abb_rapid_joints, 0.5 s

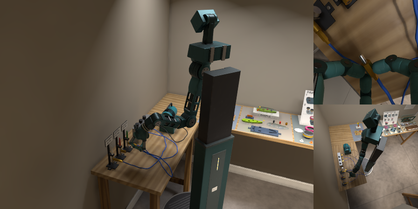R joints -92 5 109 -23 -69 -148, 111 422 965, 3 19 -98, -49 -85 -18, 11, tips 0 -11 132, 17 10 136, -9 5 134. Torso joints 805. Base. Camera -1116 1014 1930, 78 -46 -43, -50 -86 1
MoveAbsJ [-92.0,5.2,109.1,-22.9,-69.2,-147.9], vmax, fine, tool0;
g_MoveTo 10.9;
Set_thumb [0.0,-10.7,132.2];
Set_index [17.1,9.9,135.5];
Set_middle [-9.4,5.4,133.7];
Set_torso [805.5];
Set_base [0.0,0.0,0.0];

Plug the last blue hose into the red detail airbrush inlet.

MoveAbsJ [-90.6,1.7,91.5,-27.6,-46.3,-153.3], vmax, fine, tool0;
g_MoveTo 0.0;
Set_thumb [0.0,-5.2,127.3];
Set_index [-4.6,-2.2,120.1];
Set_middle [4.2,-2.3,120.0];
